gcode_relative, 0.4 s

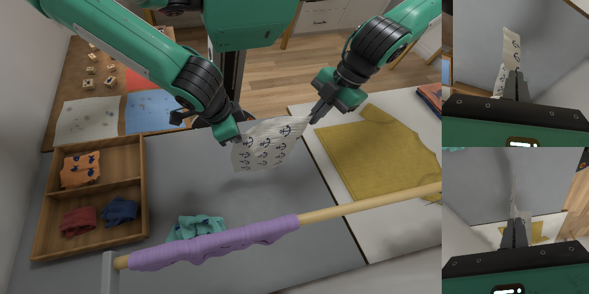R 548 -159 282, 1 44 -90, -100 2 0, 2. L 544 52 296, 6 -26 -96, 97 26 -1, 2. Base. Camera 826 -283 719, -50 15 -85, 24 97 3

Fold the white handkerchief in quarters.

T1 G91 G1 X0.4 Y1.9 Z5.3 A-5.4 B0.2 C0.2 S0.2
T2 G91 G1 X1.1 Y6.6 Z-8.6 A-2.3 B-0.7 C-13.1 S0.0
